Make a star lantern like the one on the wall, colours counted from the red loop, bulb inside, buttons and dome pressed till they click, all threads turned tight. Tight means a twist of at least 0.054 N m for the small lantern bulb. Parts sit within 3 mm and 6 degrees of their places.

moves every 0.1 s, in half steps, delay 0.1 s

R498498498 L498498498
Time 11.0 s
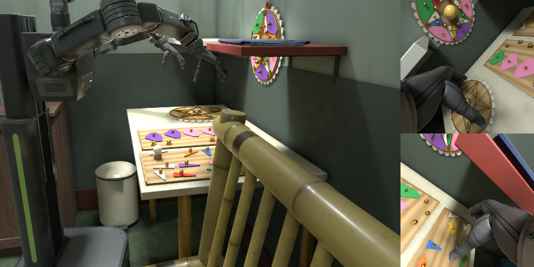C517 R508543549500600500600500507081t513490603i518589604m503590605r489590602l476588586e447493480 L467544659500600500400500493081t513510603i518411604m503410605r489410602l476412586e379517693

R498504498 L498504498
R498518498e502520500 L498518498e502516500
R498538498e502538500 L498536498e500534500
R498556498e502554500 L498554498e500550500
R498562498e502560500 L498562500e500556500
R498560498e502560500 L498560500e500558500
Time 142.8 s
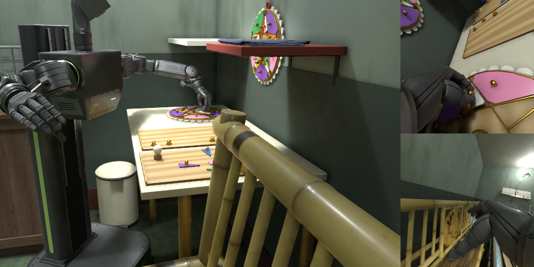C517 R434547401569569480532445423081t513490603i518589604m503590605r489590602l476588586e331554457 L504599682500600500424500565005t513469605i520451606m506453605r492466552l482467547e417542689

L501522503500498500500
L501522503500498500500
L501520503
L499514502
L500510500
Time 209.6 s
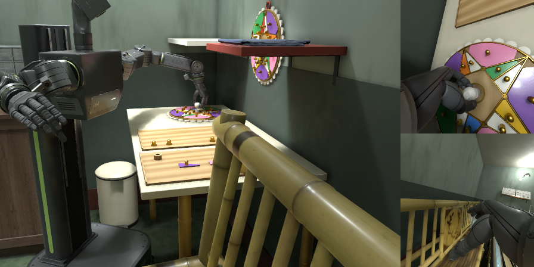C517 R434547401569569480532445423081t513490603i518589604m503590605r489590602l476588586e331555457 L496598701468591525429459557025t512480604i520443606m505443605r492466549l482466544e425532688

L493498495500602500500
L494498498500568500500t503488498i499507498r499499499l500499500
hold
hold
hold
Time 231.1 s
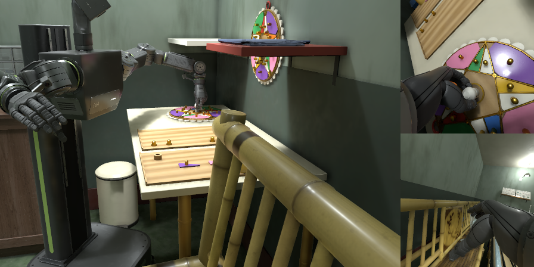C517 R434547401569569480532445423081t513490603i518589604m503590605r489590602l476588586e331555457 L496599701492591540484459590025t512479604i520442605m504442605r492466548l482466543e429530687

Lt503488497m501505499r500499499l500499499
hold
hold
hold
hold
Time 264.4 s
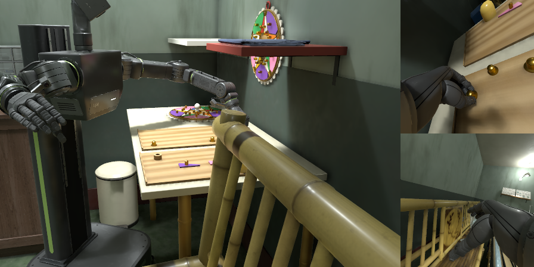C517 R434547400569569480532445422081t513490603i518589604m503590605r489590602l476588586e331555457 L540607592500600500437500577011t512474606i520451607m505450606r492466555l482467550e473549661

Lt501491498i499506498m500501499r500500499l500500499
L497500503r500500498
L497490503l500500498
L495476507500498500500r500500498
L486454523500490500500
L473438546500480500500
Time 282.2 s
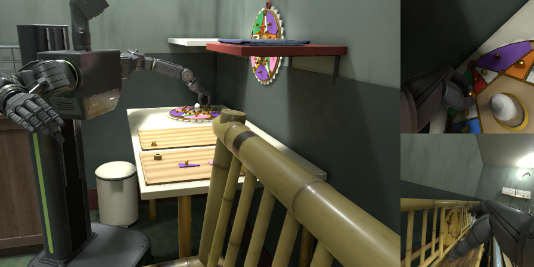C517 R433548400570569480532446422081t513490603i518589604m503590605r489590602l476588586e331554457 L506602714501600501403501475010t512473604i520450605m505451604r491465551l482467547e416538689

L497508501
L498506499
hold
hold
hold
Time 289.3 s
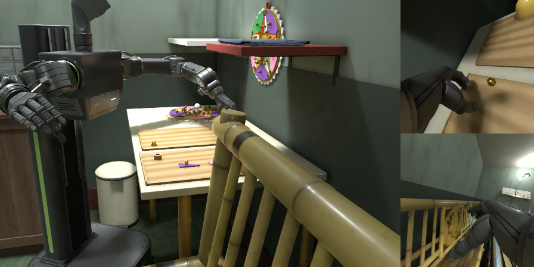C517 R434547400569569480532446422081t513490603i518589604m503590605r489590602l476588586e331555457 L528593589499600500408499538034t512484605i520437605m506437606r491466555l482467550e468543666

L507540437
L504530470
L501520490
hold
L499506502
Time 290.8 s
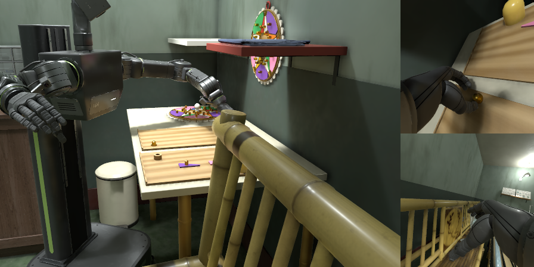C517 R434547400569569480532446422081t513490603i518589604m503590605r489590602l476588586e331555457 L529600578500600500410500543034t512484605i520437605m506437606r491466555l482467550e476547657

hold
L499508502t500496500i500503500m500504500
L499516502t501494500i500505500m500506500
L497526501i500505500m500506500
L497530501501500498500t500495500i500505500m500506500
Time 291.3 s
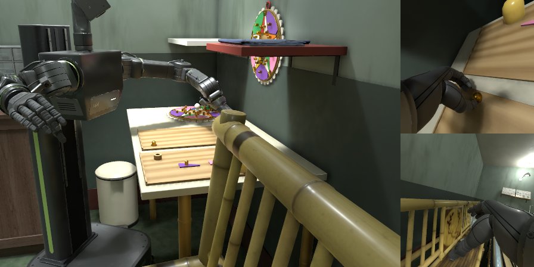C517 R434547400569569480532446422081t513490603i518589604m503590605r489590602l476588586e331555457 L529602578500600500410500543026t513480605i520441605m506441606r491466555l482467550e476547657

L497526501t500495500i500505500m500506500
L497522501i500505500m500506500
Lt500495500i500506500m500506500
L499506502t500495500i500506500m500506500
Lt500497500i500506500
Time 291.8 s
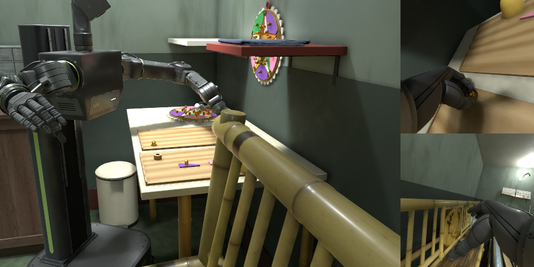C517 R434547400569569480532446422081t513490603i518589604m503590605r489590602l476588586e331555457 L529606578501600500410500543011t513473605i520449606m506450606r491466555l482467550e476549656

Li499502500m500503499
Lt500494498i499502499m499503498r500500499l501500499
L499498502r500500498
L499490502t500495498l500500498
L498476506500502500500r500500498e498484506
L495454526500504500500e488470521
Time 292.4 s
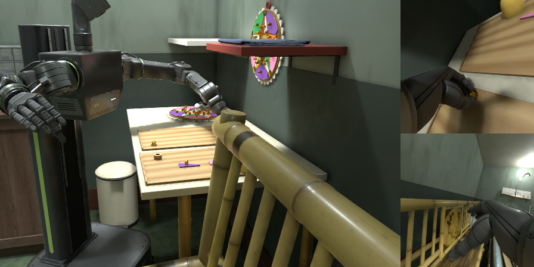C517 R434547400569569480532446422081t513490603i518589604m503590605r489590602l476588586e331555457 L529606578500600500410500543010t513473605i520450606m505451606r491466554l482467548e476549656

L490438552500506500500
L485442592500512500500
L479456626500516500500
L478474653500520500500
L475486667500522500500
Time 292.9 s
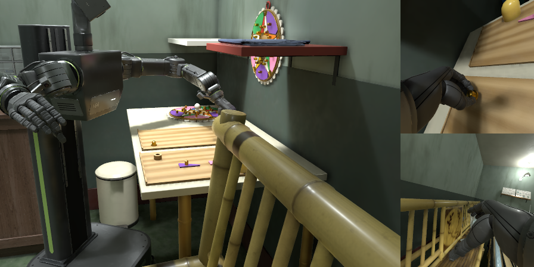C517 R434547400569569480532446422081t513490603i518589604m503590605r489590602l476588586e331555457 L527596593501600500413500549010t513473604i520450606m505451606r491466553l482467548e468544666

L473494673500522500500
L472498677500522500500
L474498677500522500500
L474498677500522500500
L474496677500522500500
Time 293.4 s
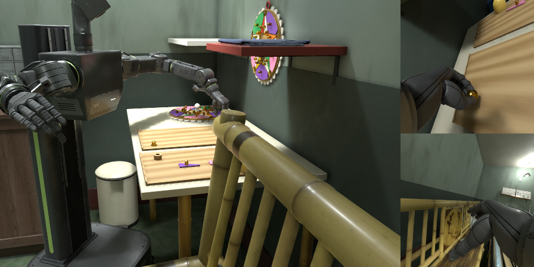C517 R434547400569569480532445422081t513490603i518589604m503590605r489590602l476588586e331555457 L522595627500600500422500562010t513473604i520450606m505451606r491466553l482467548e445540682

L473498675500522500500
L473498675500522500500
L473498675500522500500
L475498674500524500500
L473498673501524498500
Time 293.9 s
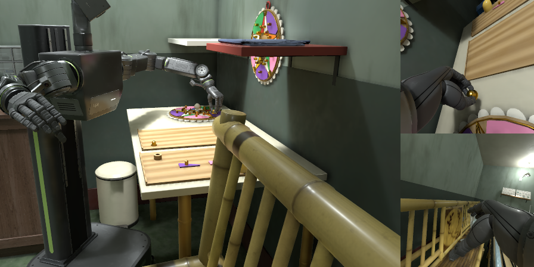C517 R434547401569569480532445423081t513490603i518589604m503590605r489590602l476588586e331555457 L516595665500600499433500574010t513473604i520450606m505451606r491466553l482467548e430537687

L474498665501522498500
L476498653503520499500
L482500619502516501500
L487502580502512501500
L491508544
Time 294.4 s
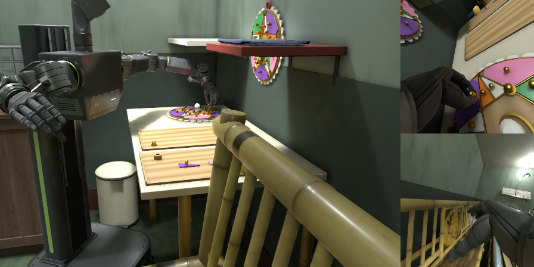C517 R434547401569569480532445423081t513490603i518589604m503590605r489590602l476588586e331555457 L513595691501600499442501581010t513473604i520450606m505451606r491466553l482467548e433538686

L495516520
L497518508
L499516502
L500512500
hold
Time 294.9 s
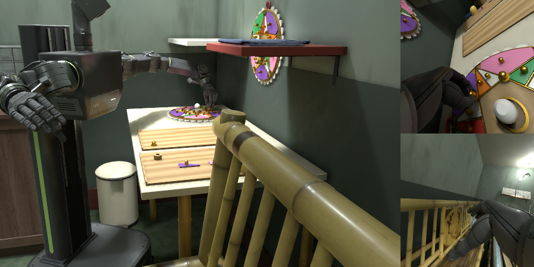C517 R434547401569569480532445423081t513490603i518589604m503590605r489590602l476588586e331555457 L512598695500600500444501583010t513473604i520450606m505451606r491466553l482467548e436539686

hold
Lt499496499i499503499m501502499r500499499l501499499
hold
hold
hold
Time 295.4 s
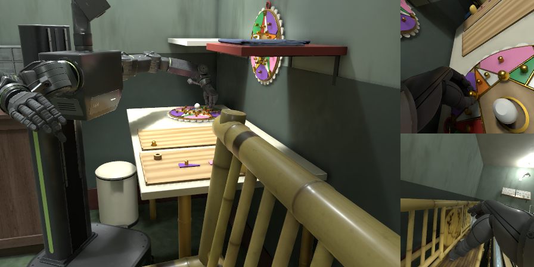C517 R434547401569569480532445423081t513490603i518589604m503590605r489590602l476588586e331555457 L512599695500600500444500583010t512473604i520450606m506451606r492466552l482466547e436539686

hold
L499498497
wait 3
L500504500
L502508501
L502514501
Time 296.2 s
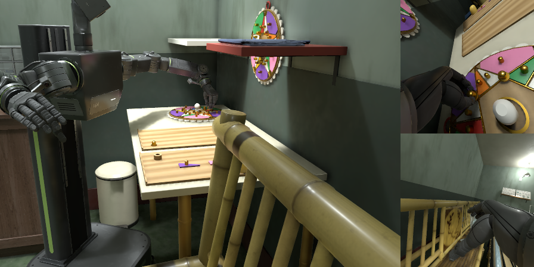C517 R434547401569569480532445423081t513490603i518589604m503590605r489590602l476588586e331555457 L512599695500600500444500583010t512473604i520450605m506451606r492466552l482466547e437539685

L500516500
L500516500
L498516499
L498518499t501495499
L498518499
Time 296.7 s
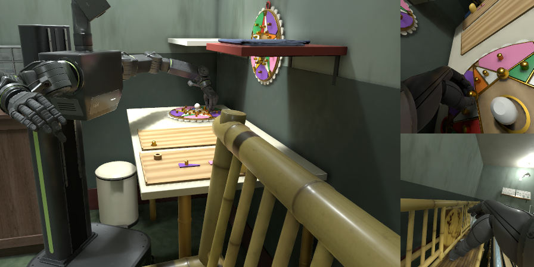C517 R434547401569569480532445423081t513490603i518589604m503590605r489590602l476588586e331555457 L512602695500600500444500583010t512473604i520450605m506451606r492466552l482466547e438540685

L500516500
L500516500
hold
hold
L497506501
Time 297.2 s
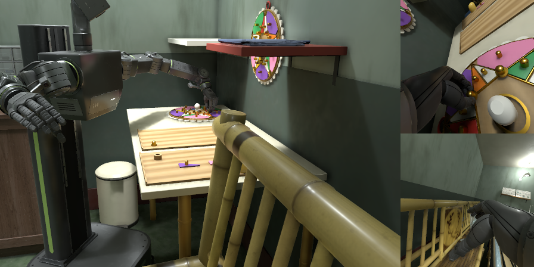C517 R434547400569569480532445422081t513490603i518589604m503590605r489590602l476588586e331555457 L512604695501600500444501583010t512474605i520451605m506452604r492466552l482466547e439540685

L497498501
L497494501
L497490501
L498490499
L498490499
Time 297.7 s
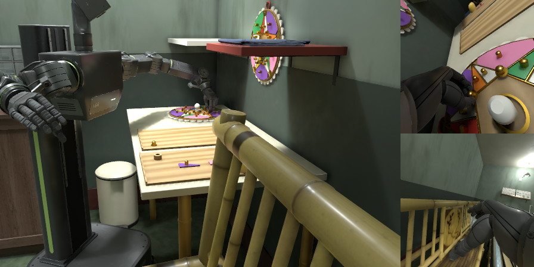C517 R434547401569569480532445423081t513490603i518589604m503590605r489590602l476588586e331555457 L512604695500600500444500583010t512474605i520450605m506451605r492466552l482466547e438540685

hold
hold
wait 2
Lt501497500i500501500m500501500
L498494499t500501500i500501500m500500501
Li500499500m500499500
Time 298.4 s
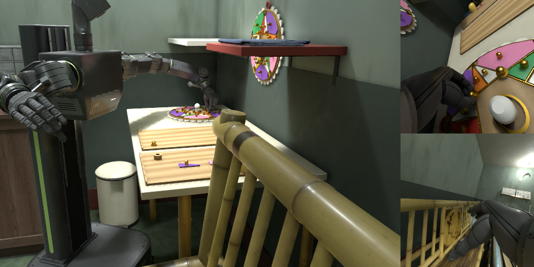C517 R434547401569569480532445423081t513490603i518589604m503590605r489590602l476588586e331555457 L512603695500600500444500583011t512474605i520450606m506451606r492466552l482466547e438540685

Lt500502500i500498500m500498500
Lt500502500i500497500m500497499
L500496500t500503500i500497500
L499488497t500508500i500492500m500491500r500500501l500500501
L498480495500502500500t501508500i500490500m500489500r500500502
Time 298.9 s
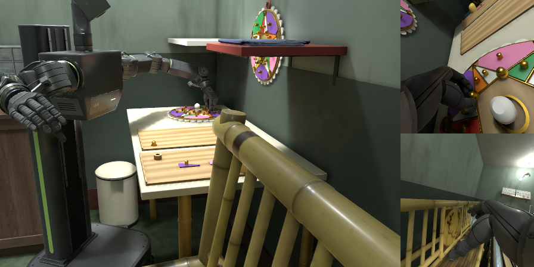C517 R434547401569569480532445423081t513490603i518589604m503590605r489590602l476588586e331555457 L512602695500600500444500583018t512477605i520446606m506447606r492466552l482466547e438540685

L488470475500508500500r500501502
L477466450500516500500r500500502l500500501
L459472411500526500500l500500501
L446482377500536500500r500500501l500500501
L433492352500546500500m499500500
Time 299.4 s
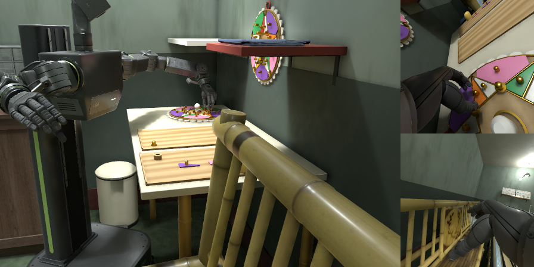C517 R434547401569569480532445423081t513490603i518589604m503590605r489590602l476588586e331555457 L509597686500600500452500588035t513484605i520437606m506437606r492466555l482466548e432538687

L426496336498550499500
L422498331497552501500r500500501l500501501
L420498328497552501500e475500504
L420498328497554501500
L422498329497554501500
